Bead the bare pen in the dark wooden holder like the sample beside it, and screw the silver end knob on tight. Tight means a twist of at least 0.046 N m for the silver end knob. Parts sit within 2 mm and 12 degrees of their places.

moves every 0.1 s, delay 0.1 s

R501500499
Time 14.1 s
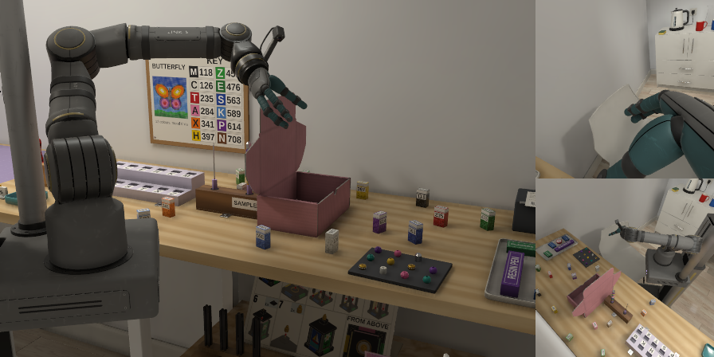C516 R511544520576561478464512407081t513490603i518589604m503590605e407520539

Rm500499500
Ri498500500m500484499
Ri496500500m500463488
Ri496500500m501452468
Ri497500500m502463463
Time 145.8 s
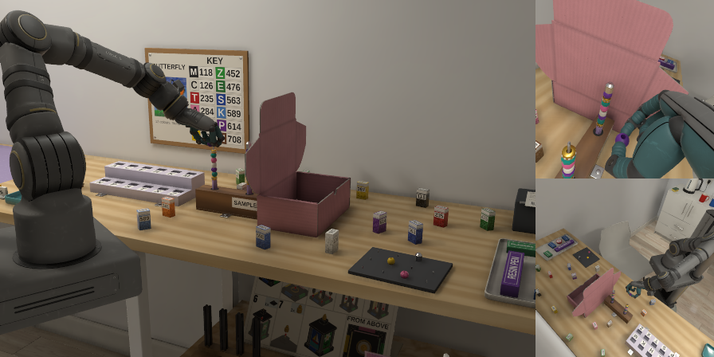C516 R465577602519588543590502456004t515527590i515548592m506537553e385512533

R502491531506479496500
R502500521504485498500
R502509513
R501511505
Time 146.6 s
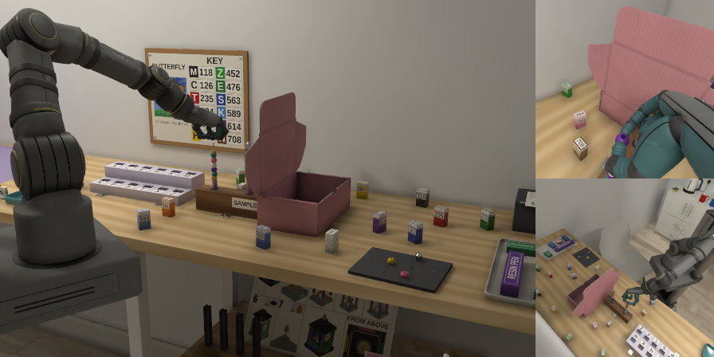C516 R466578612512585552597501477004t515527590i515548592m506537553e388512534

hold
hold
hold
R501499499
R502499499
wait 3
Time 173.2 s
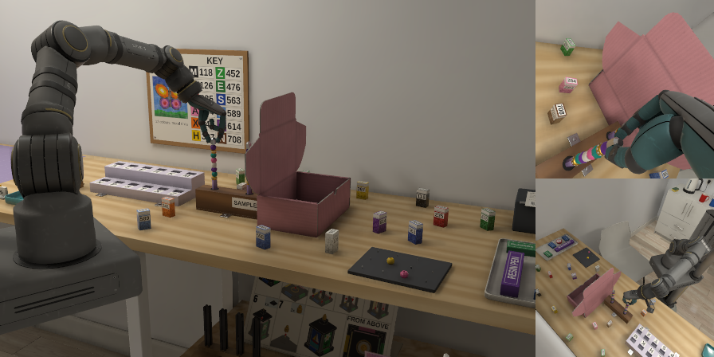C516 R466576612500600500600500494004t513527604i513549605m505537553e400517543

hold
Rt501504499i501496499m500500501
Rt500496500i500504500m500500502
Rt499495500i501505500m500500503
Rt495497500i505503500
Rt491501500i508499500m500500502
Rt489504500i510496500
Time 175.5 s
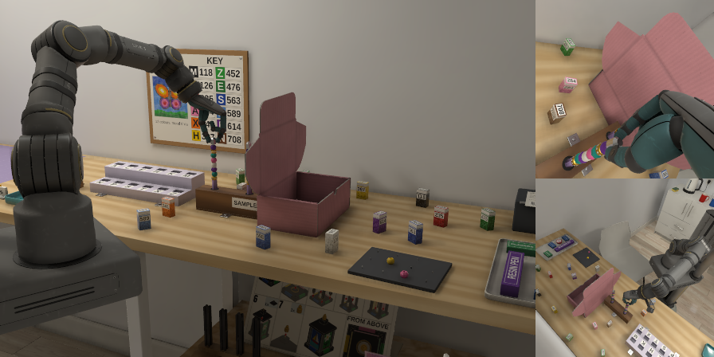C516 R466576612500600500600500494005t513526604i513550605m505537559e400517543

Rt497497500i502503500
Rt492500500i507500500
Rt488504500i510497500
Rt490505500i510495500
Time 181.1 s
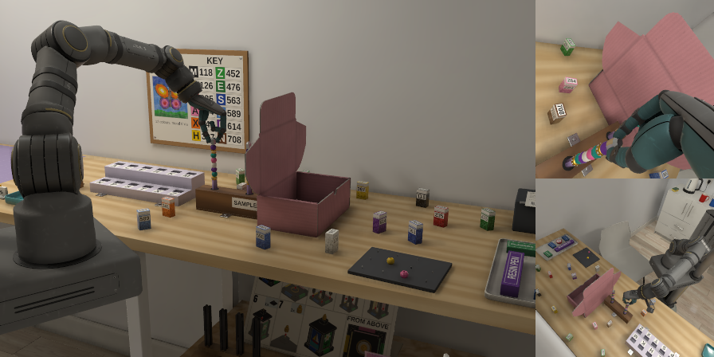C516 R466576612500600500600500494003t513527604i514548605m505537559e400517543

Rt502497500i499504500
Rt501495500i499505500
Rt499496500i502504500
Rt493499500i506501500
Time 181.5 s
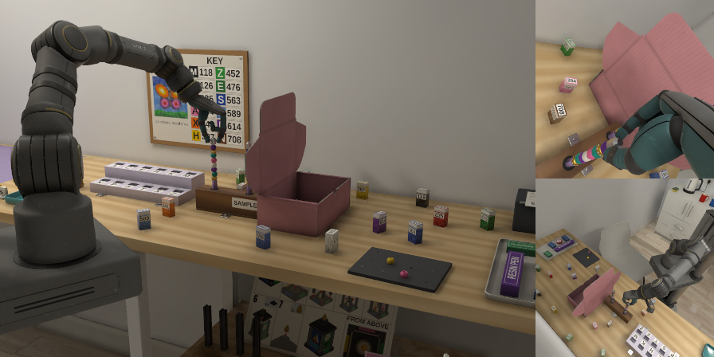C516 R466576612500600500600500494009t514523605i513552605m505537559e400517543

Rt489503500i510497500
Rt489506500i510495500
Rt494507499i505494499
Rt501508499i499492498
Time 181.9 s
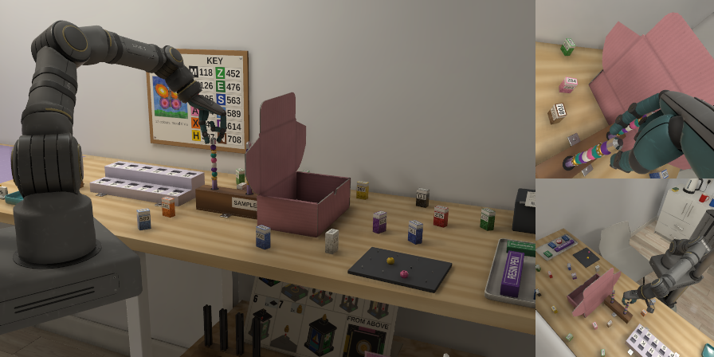C516 R466576612500600500600500494005t503526605i524550606m505537559e400517543

Rt507510499i495490498
Rt508509499i495491498
Rt508505499i496494498
hold
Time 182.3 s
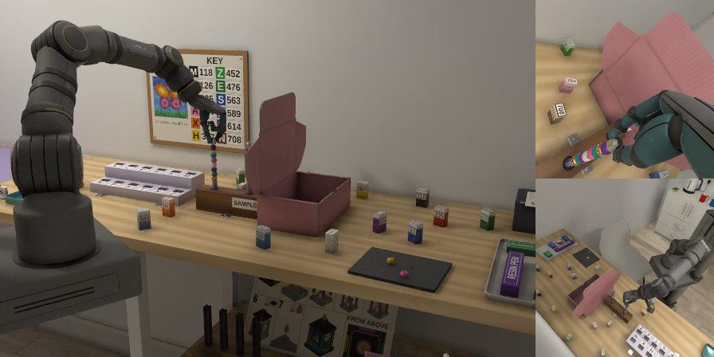C516 R466576612500600500600500494000t505531604i521545605m505537559e400517543

Rt508505498
Rt508506498i497494497
Rt508507498i496494497
Rt509508498
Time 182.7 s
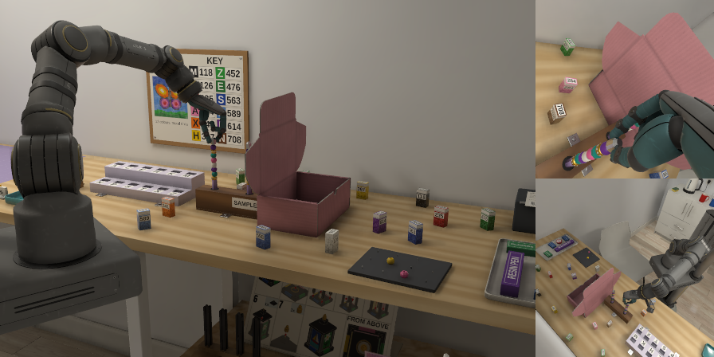C516 R466576612500600500600500494001t508528604i518547605m505537559e400517543

Rt508509497i497493497
Rt507509497
hold
Rt503498500i499503500
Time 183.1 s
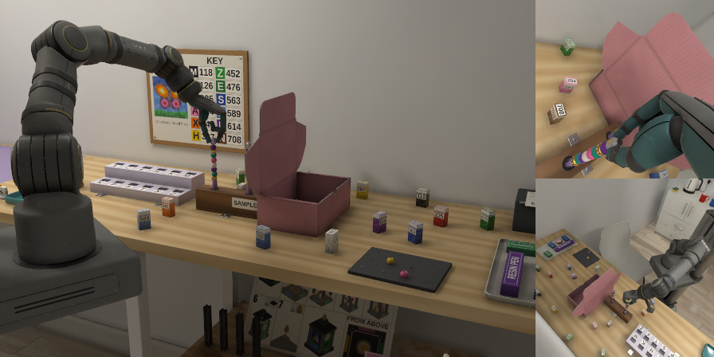C516 R466576612500600500600500494003t512527604i514548605m505537559e400517543

Rt502495500i498505500
Rt500496500i499505500
Rt496497500i504502500
Rt491501500i509499500
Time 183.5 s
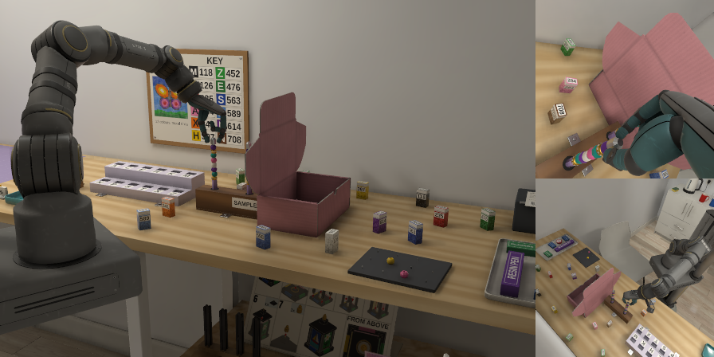C516 R465576612500600500600500494010t513523604i513553605m505537559e399517543

Rt489504500i511496500
Rt491506500i507494500
Rt498508499i501493499
Rt505510499i496491498
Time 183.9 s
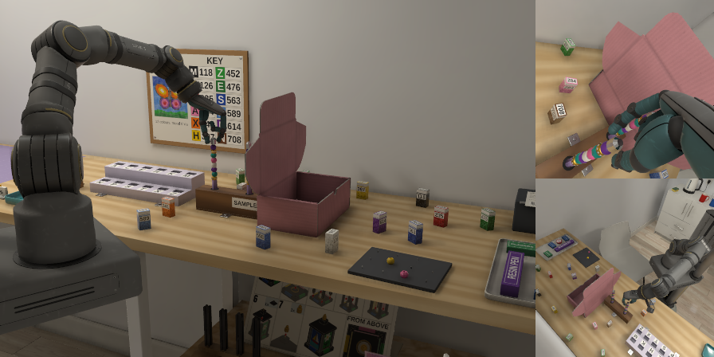C516 R466576612500600500600500494004t502526605i524549606m505537559e400517543

Rt508510498i494490497
Rt508505499i496493498
Rt508505499i497494498
hold
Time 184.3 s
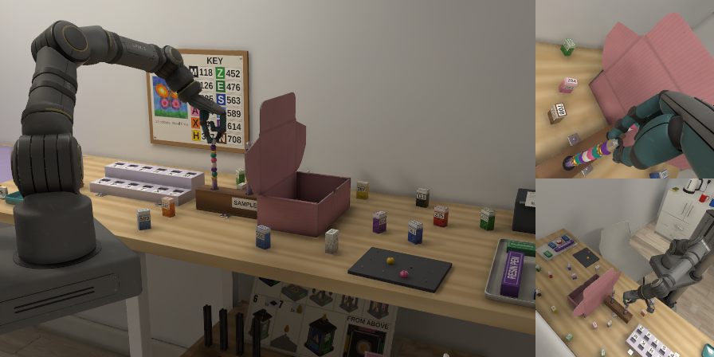C516 R466576612500600500600500494000t505530604i520545605m505537559e400517543

Rt508506498i497494497
Rt508507498i496494497
Rt509507497
Ri496493496
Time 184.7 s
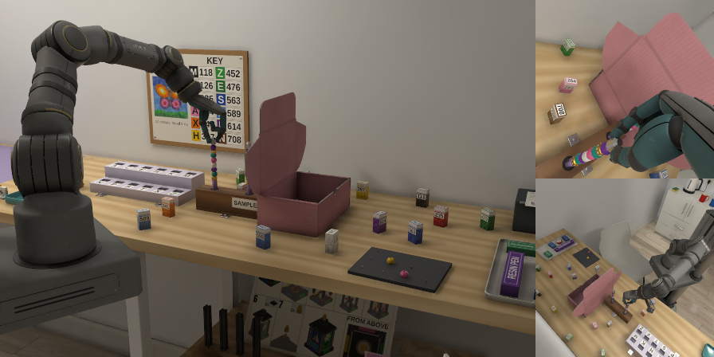C516 R466576612500600500600500494002t508528604i518547605m505537559e400517543

Rt508509497i498492497
hold
Rt503499500i499501500
Rt502496500i499504500
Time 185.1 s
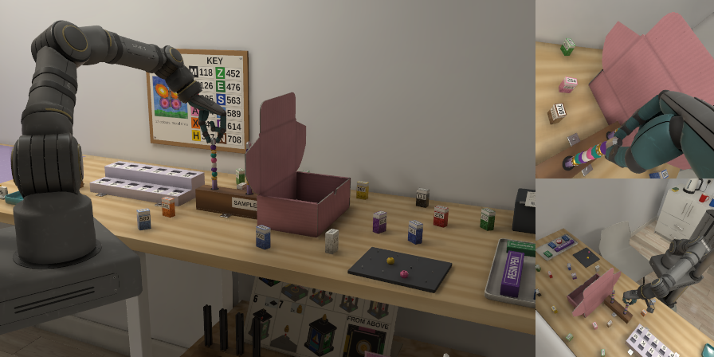C516 R466576611500600500600500494004t513527604i514549605m505537559e399517543

Rt501495500i499505500
Rt497497500i502503500
Rt492500500i507501500
Rt488504500i510497500
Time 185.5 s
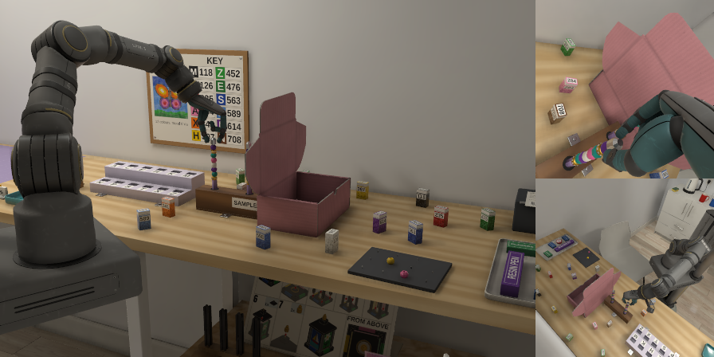C516 R466576612500600500600500494010t511523604i516553605m505537559e400517543

Rt490505500i510495500
Rt496507499i505494499
Rt503508499i498492498
Rt507510499i494490497
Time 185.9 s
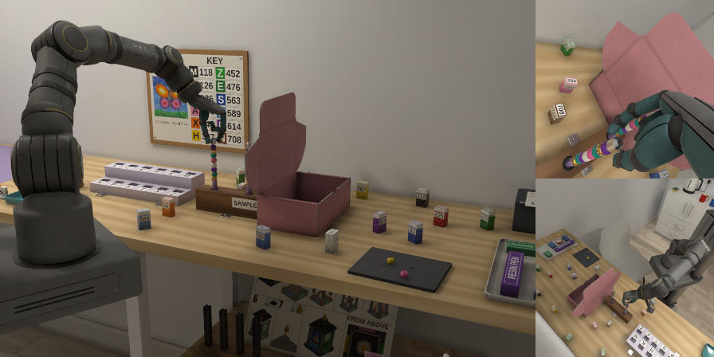C516 R466576612500600500600500494000t503529604i524547605m505537559e400517543

Rt509506500
hold
Ri497494498
Rt508506498
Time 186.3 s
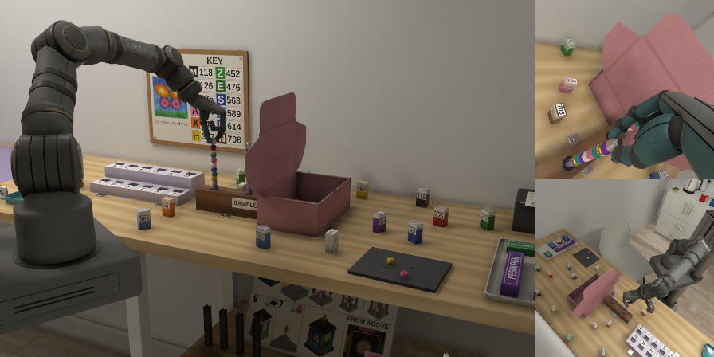C516 R466576612500600500600500494000t506530605i521546605m505537559e400517543

Ri496494497
Rt508507497
Rt508508497i496493497
Rt508509497
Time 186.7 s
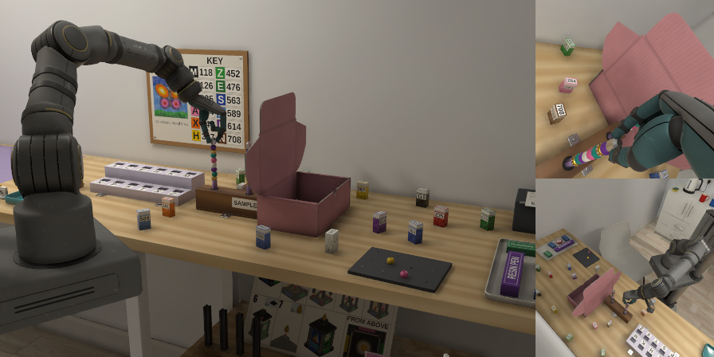C516 R466576612500600500600500494003t509527604i516548605m505537559e400517543

hold
Rt503500500i498501500
Rt502497500i499503500
R501500500t502495500i499505500
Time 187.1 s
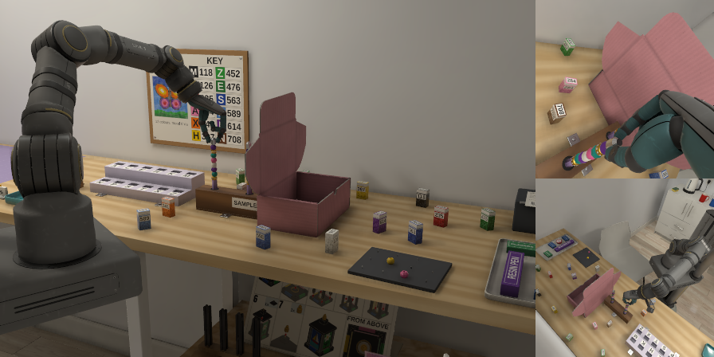C516 R466576612500600500600500494005t513526605i513549606m505537559e400517543

Rt499496500i501504500
Rt494498500i505502500
Rt489502500i509498500
Rt488505500i510495500
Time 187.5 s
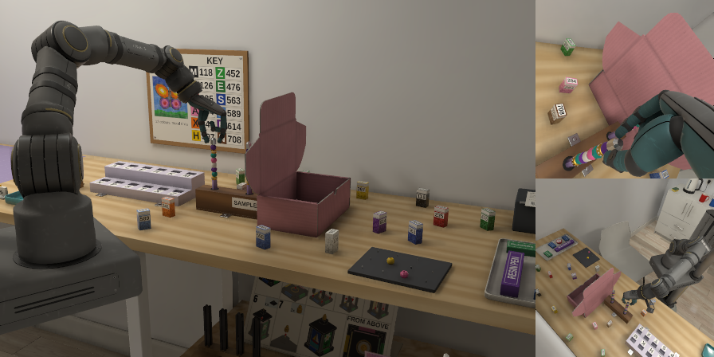C516 R466577612500600500600500494011t511522605i516553605m505537559e400517543

Rt493507499i507494499
Rt500508499i501493499
Rt506510499i496491498
Rt508510498i494490497
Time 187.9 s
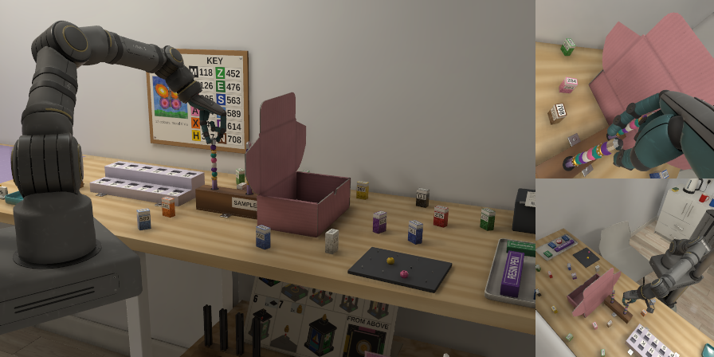C516 R466577612500600500600500494000t503529604i523546605m505537559e400517543

Rt508506499i496494498
Rt508505499
Ri497495498
Rt509506498
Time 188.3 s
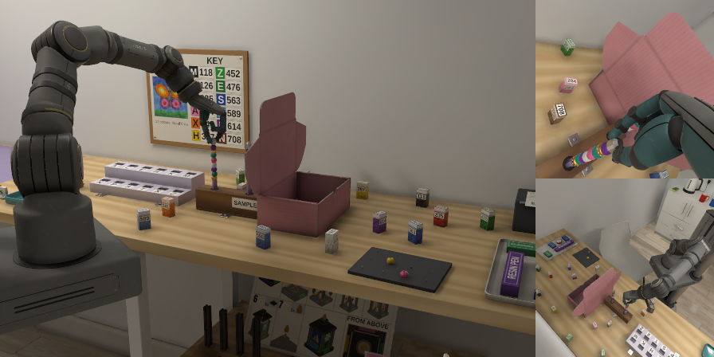C516 R466576612500600500600500494000t505529604i520545605m505537559e400517543

Ri496494497
Rt509508497
Ri496493497
Rt508509497
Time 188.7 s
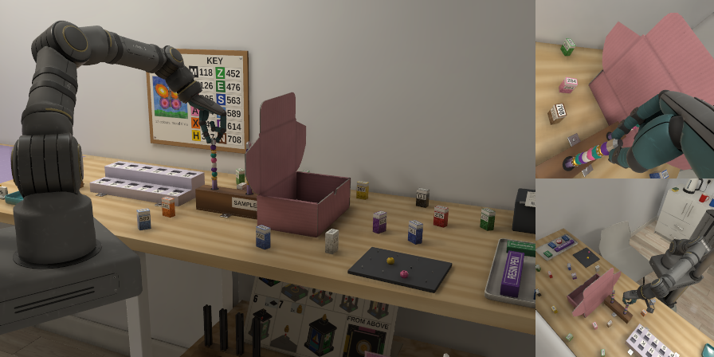C516 R466577612500600500600500494003t510527604i516548605m505537559e400517543

hold
Rt503499500i499502500
Rt501496500i499505500
Rt500496500
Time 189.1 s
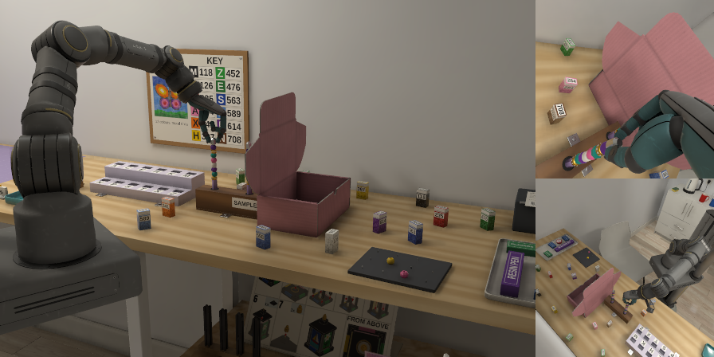C516 R466577612500600500600500494006t513525605i513550605m505537559e400517543

Rt496497500i503503500
Rt492500500i508500500
Rt489504500i511497500
Rt491506500i509495500
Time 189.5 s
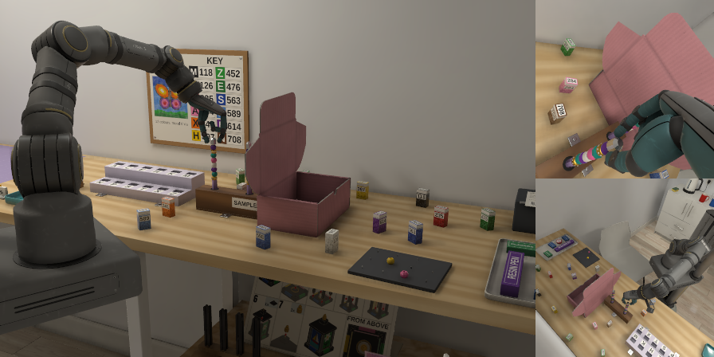C516 R466577612500600500600500494009t507523605i520552605m505537559e400517543

Rt497507499i503494499
Rt503509499i497491498
Rt507510498i494490497
Rt509506499
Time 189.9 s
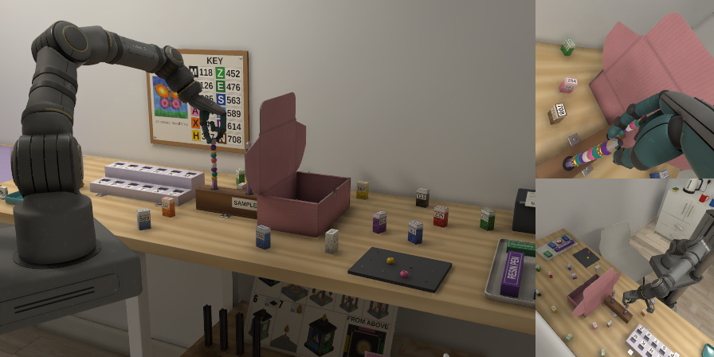C516 R466577612500600500600500494000t504530604i522545604m505537559e400517543

Ri497495498
hold
Rt508506498i497495497
Rt508507498i496494497
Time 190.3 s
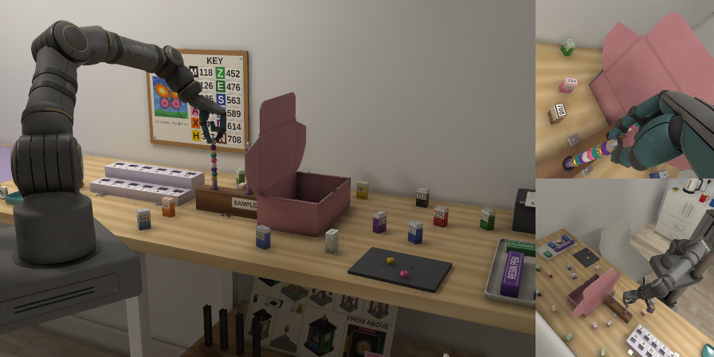C516 R466576612500600500600500494000t506529604i520546605m505537559e400517543

Rt508508497
Rt508508497i497493497
Rt508509497i498492497
hold
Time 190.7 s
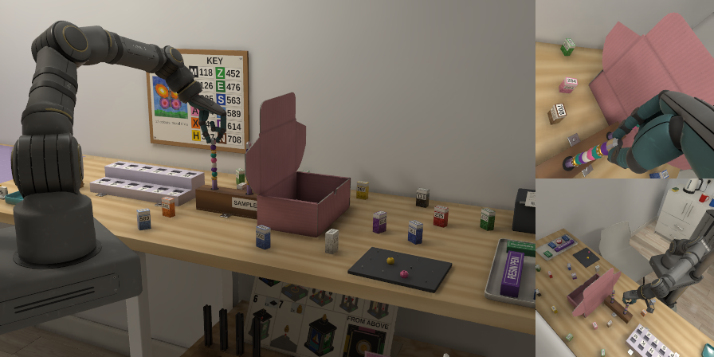C516 R466577612500600500600500494003t510527604i516548605m505537559e400517543

Rt503500500i498501500
Rt502497500i499504500
Rt501496500i499505500
Rt499497500i502504500
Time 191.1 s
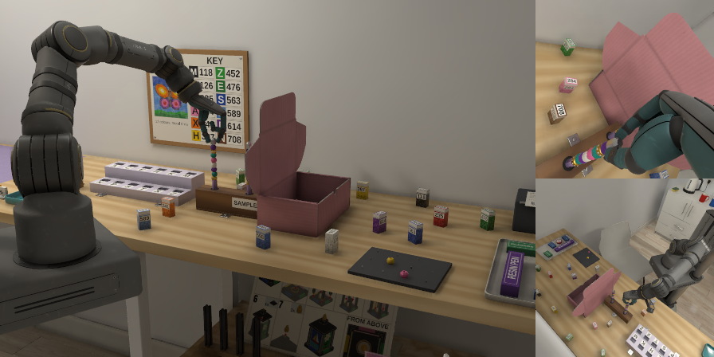C516 R466577612500600500600500494008t514524604i513551605m505537559e400517543

Rt493499500i506501500
Rt489503500i510498500
Rt489505500i510495500
Rt494506500i505494500
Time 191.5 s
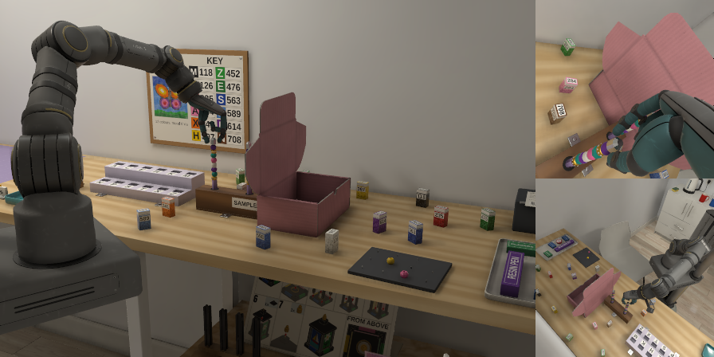C516 R466577612500600500600500494007t504525605i522551605m505537559e400517543

Rt501508499i499492499
Rt507510499i495490498
Rt508510498i495490497
Rt508506499i497494498
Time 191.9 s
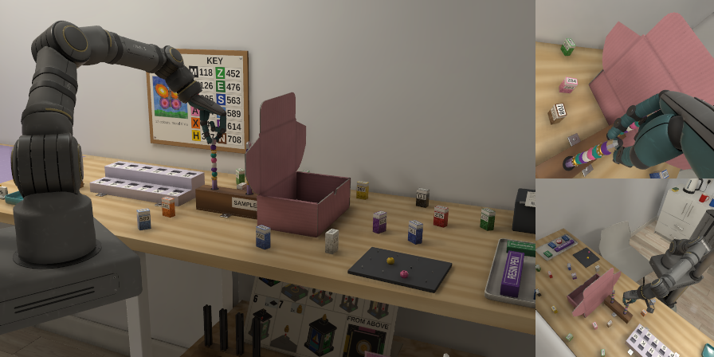C516 R466577612500600500600500494000t504530604i522544605m505537559e400517543

Ri497495498
Rt508505498i496495497
Rt509506498
Ri496494497
